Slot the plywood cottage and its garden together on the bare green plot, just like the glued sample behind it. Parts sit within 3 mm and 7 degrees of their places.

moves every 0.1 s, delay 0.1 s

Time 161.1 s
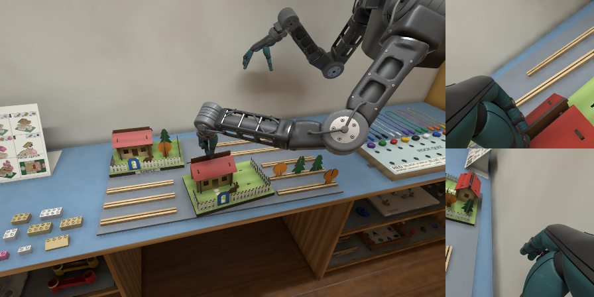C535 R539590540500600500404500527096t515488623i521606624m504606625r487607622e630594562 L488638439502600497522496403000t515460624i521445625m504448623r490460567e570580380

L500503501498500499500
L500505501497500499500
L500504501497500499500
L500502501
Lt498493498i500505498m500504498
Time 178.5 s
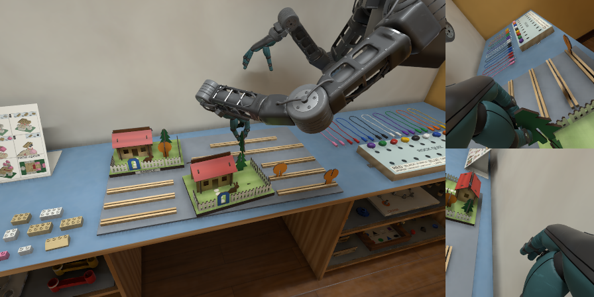C535 R539590540500600500404500527096t515488623i521606624m504606625r487607622e631594562 L515633461505600502408505460001t521457624i522443624m504440626r490460567e554573396

L500505500
L500507500
L500505500
hold
hold
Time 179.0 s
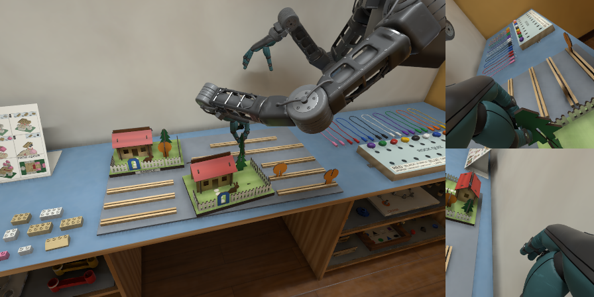C535 R539590540500600500404500527096t515488623i521606624m504606625r487607622e631594562 L515635461505600502409505460001t521457624i522443624m504440626r490460567e554573397

L499510500
L499519500500499500500
L500523500
L500523499
L500520499
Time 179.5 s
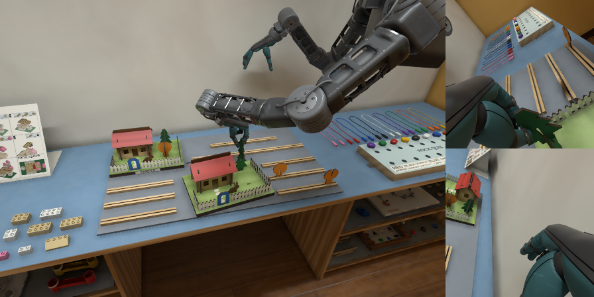C535 R539590540500600500404500527096t515488623i521606624m504606625r487607622e631594562 L515643460505600502409505459001t521457624i522443624m504440626r490460567e555575400

L500518500
L500519501
L499521500
L499520500
L499517500
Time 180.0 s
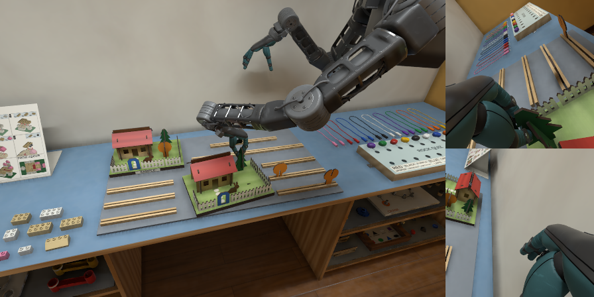C535 R539590540500600500404500527096t515488623i521606624m504606625r487607622e631594562 L515653460505600502409505459001t521457624i522443624m504440626r490460567e555576405

L500510500
hold
hold
hold
hold
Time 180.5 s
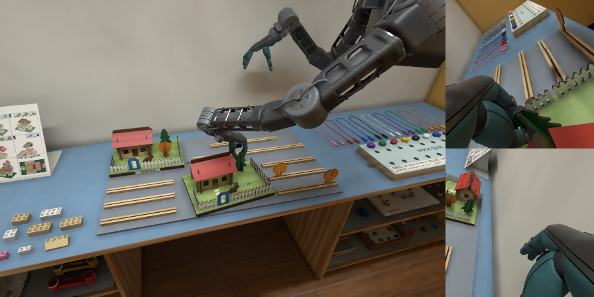C535 R539590540500600500404500527096t515488623i521606624m504606625r487607622e631594562 L514657460505600502409505459000t521457623i522443624m504440626r490460567e555576408

Lt500501500i499504499
Lt500501500i500501500
Li500499500m500499500
Lt500502500i500496500m500496500
Lt500504500i500495500m500494500
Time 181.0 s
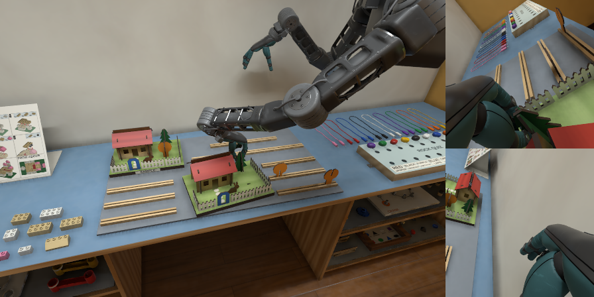C535 R539590540500600500404500527096t515488623i521606624m504606625r487607622e631594562 L514657460505600502409505459003t520459624i522442625m504440626r490460567e555576408

L500498500t497511500i501492500m501496500
L500491500t496509501i501496501
L500482500t496507501i502499501m501500500
L500473500i501501501
L501468500t498502500m501500500
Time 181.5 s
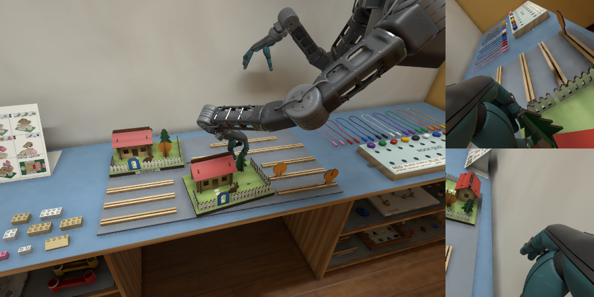C535 R539590540500600500404500527096t515488623i521606624m504606625r487607622e631594562 L515654460505600502409505459019t517469624i523435625m505435626r490460567e555576405

L506471498500497500500
L513479496500494500500
L525487492500489500500e516505463
L534491490500485500500
L540495488500483500500
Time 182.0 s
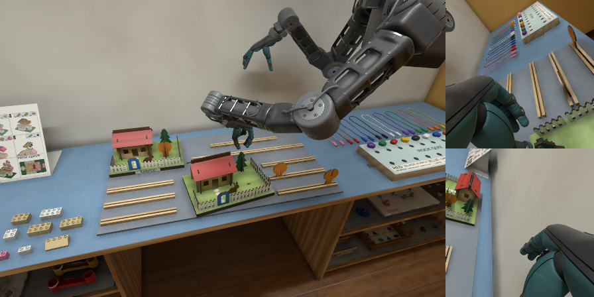C535 R539590540500600500404500527096t515488623i521606624m504606625r487607622e630594562 L520641459504600502413504451020t515471625i523436626m506435626r490460567e559577391

L542497488500481500500
L542499488500481500500
L541500488500482500500
L541501488500482500500
L541501488499481500500
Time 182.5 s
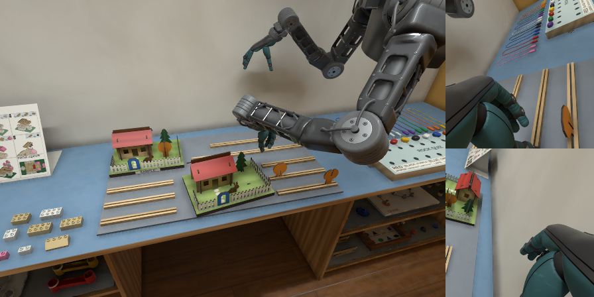C535 R539590540500600500404500527096t515488623i521606624m504606625r487607622e630594562 L542639453502600502434503425020t515471625i523436626m506435626r490460567e577577368

L542502487499481500500
L541502488500482500500
L541503488500482500500
L541503488500481500500
L541504488499481501500
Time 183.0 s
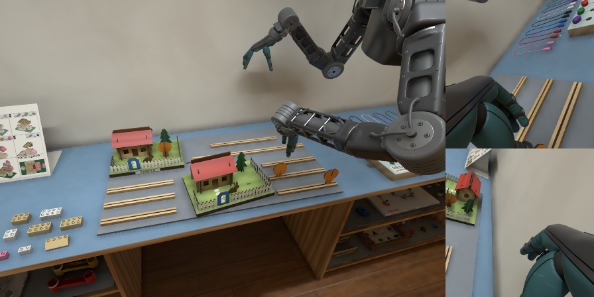C535 R539590540500600500404500527096t515488623i521606624m504606625r487607622e630594562 L564640446501600501463502407020t515471625i523436626m506435626r490460567e594568350

L541504488499482501500
L541505489500482500500
L542506488500482500500e535482487
L542507489500481500500
L541509490499482500500
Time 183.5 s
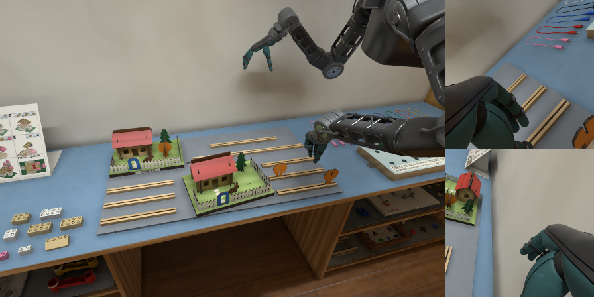C535 R539590540500600500404500527096t515488623i521606624m504606625r487607622e630594562 L586642440499600501497501400020t515471625i523436626m506435626r490460567e609555340

L535513490499485501500
L528517492499488501500
L516522497499493500500
L505525501500497500500
L498523502
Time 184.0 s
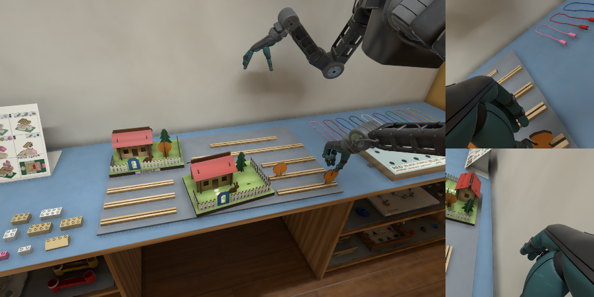C535 R539590540500600500404500527096t515488623i521606624m504606625r487607622e630594562 L602652436499600500522500403020t515471625i523436626m506435626r490460567e634555343

L499518501
L500510501
hold
hold
hold
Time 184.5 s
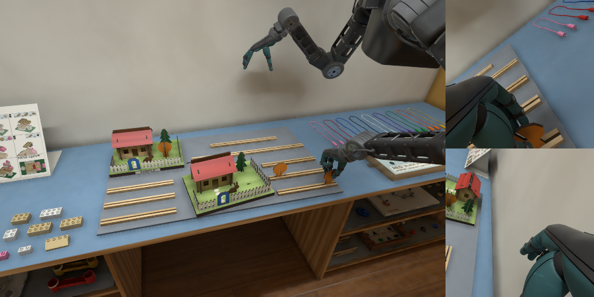C535 R539590540500600500404500527096t515488623i521606624m504606625r487607622e630594562 L602658437499600500523500403020t515471625i523436626m506435626r490460567e634559345

L500500500t500493500i498504500m498505499
hold
Lt500492500i498504500m498505499
Lt501490499i499506499m499505499
Li500506499m500505499
Li500507498m500505499
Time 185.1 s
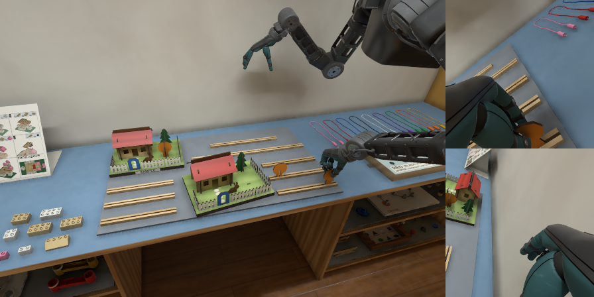C535 R539590540500600500404500527096t515488623i521606624m504606625r487607622e630594562 L602658437499600500523500403003t516460624i521442625m504442624r490460567e634559345

Lt501496498i500507497m500505498
Lt500495498i499507497m500506498
Li499507497m501506497
Lt500491496i499507497m501506497
Lt500488495m501506496
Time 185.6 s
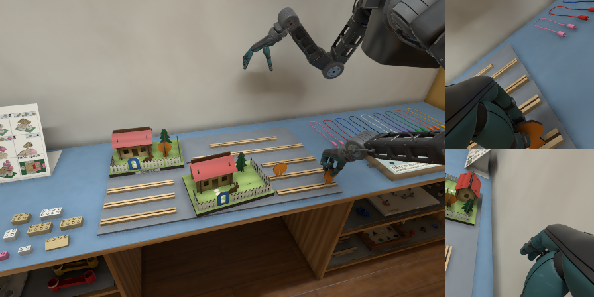C535 R539590540500600500404500527096t515488623i521606624m504606625r487607622e630594562 L602658437499600500523500403000t516461624i521446624m504446623r490460567e634559345

Lt501485494
L500499500
L500492500
L498484500
L489477499
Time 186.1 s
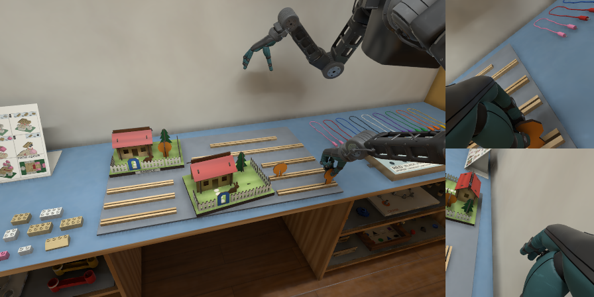C535 R539590540500600500404500527096t515488623i521606624m504606625r487607622e630594562 L602657437499600500523500403000t516460624i521446624m505446623r490460567e634558344

L477475499
L463479500499499500500
L453486500
L448490500500499500500e464505498
L447493499500499500500e465505500
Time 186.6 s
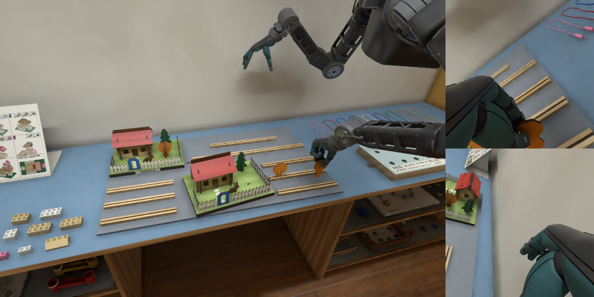C535 R539590540500600500404500527096t515488623i521606624m504606625r487607622e630594562 L588646437499600499523500403000t516460624i521446624m505447622r490460567e623555340

L448494499500499499500e466505502
L448494499500499500500
L448494499500499500500
L448494499500499500500
L447493500500499500500
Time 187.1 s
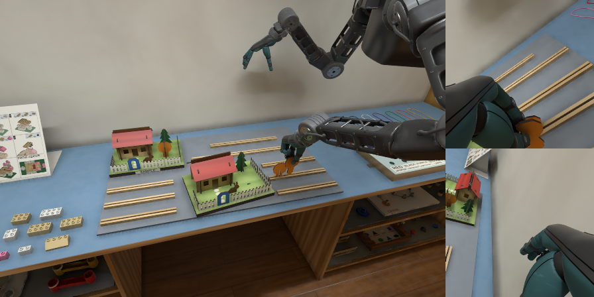C535 R539590540500600500404500527096t515488623i521606624m504606625r487607622e630594562 L560642436499600499525499403000t516460624i521446624m505447622r490460567e605558341

L448494500500498500500
L449499500
L451506500499499500500
L461516500
L473525500
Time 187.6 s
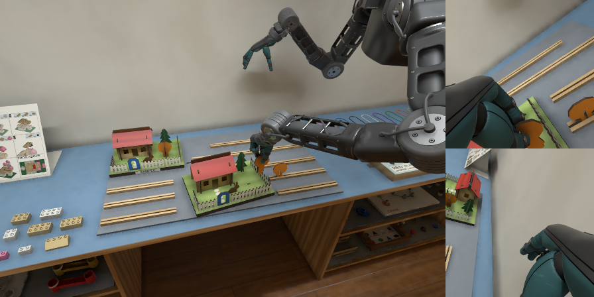C535 R539590540500600500404500527096t515488623i521606624m504606625r487607622e630594562 L532641435500600499527499404000t516460624i521446624m505447622r490460567e593566349

L486525499
L495518499
L499510499
hold
hold
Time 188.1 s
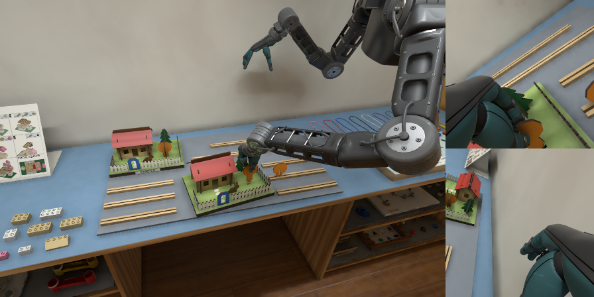C535 R539590540500600500404500527096t515488623i521606624m504606625r487607622e630594562 L524651435500600498527498404000t516460624i521446624m505447622r490460567e591573355

hold
L500501501500499499500
L499503502501499498500
L499504502
L500505500
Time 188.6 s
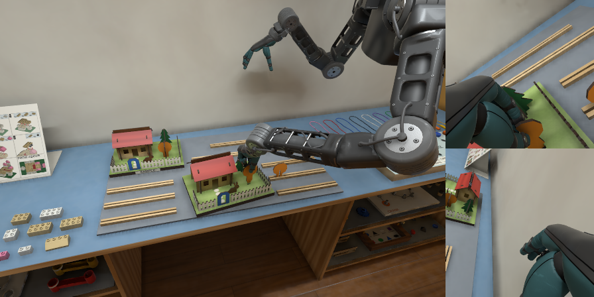C535 R539590540500600500404500527096t515488623i521606624m504606625r487607622e630594562 L524652436502600499528499404000t516460624i521446624m505447622r490460567e590574356

L500506500
L500507500
L500507500
L500508500
L500505500
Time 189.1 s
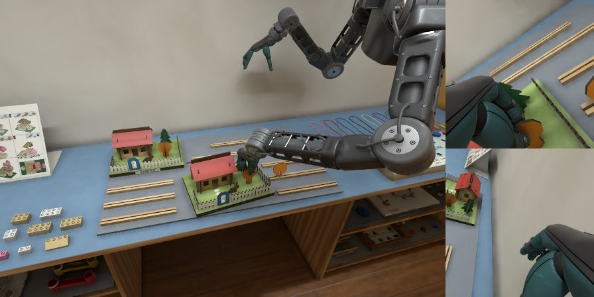C535 R539590540500600500404500527096t515488623i521606624m504606625r487607622e630594562 L524656436502600499528499404000t516460624i521446624m505447622r490460567e591575358

hold
Lt499496499i500505498m499504499
Lt499493499i500505499m499504500
Lt499494499i500503499m500503500
Lt500497499i500501500m501501499
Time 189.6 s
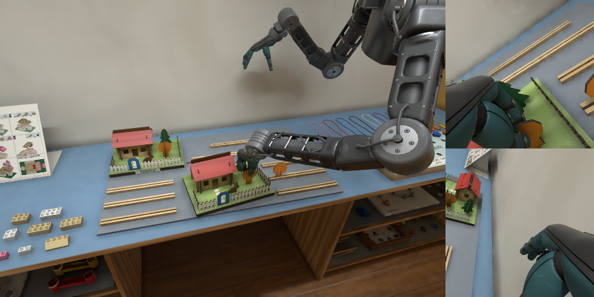C535 R539590540500600500404500527096t515488623i521606624m504606625r487607622e630594562 L524656436502600499528499404000t516461624i521446624m504447623r490460567e591575358

Lt500500499i500499500m501498499
Lt500502499i499497500m500496499
L500500500t500504499i500495500m500495500
L500492500t500508500i501491500m501492501
L500482500i502494500m501494502
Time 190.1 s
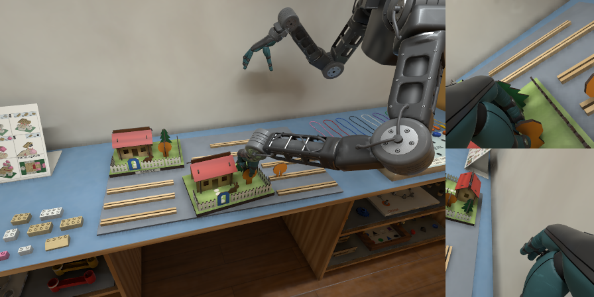C535 R539590540500600500404500527096t515488623i521606624m504606625r487607622e630594562 L524656436502600499528499404007t516464624i521442624m504443623r490460567e591575358

L501474500t499505501i502496501m501495502
L505470502
L516475507500501500500i501499501m501498501e506490489
L529484512500502501500e511494491
L541496516500502501500e516497493
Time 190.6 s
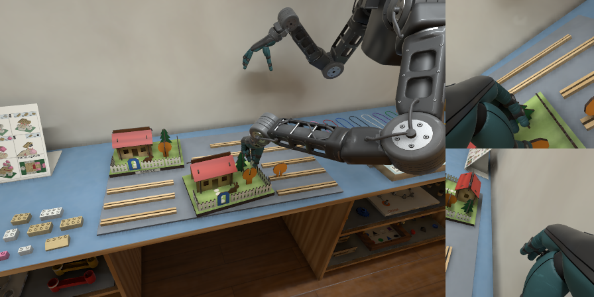C535 R539589540500600500404500527096t515488623i521606624m504606625r487607622e630594562 L529643438501600499527499404019t515470625i523436626m506436625r490460567e591570353

L546505518500502501500e518501496
L544514517501503501500e519507500
L537520515
L523526509
L510528504500501500500
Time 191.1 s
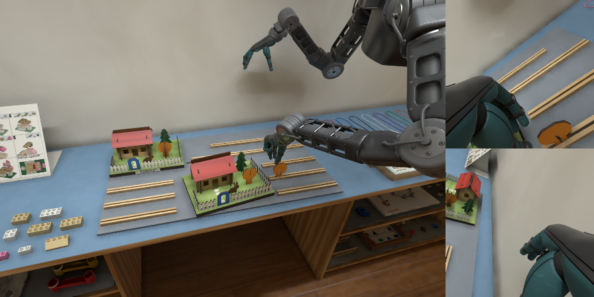C535 R539590540500600500404500527096t515488623i521606624m504606625r487607622e630594562 L550649446499600500524500403020t515470625i524436626m506436625r490460567e601572352

L502525501
L500518500
L500510499
hold
hold
